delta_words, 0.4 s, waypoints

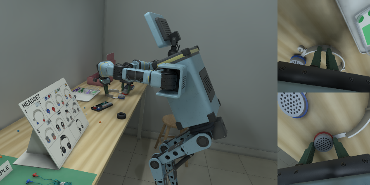R -57 554 1757, -1 100 0, -83 -1 56, 51. L -206 548 1665, 20 97 13, -53 0 85, 14. Base. Camera 586, 3 30 95, 99 -10 0

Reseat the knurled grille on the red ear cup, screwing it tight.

R down 1 cw 6 close 9 L down 3 tipaway 0 B500500500
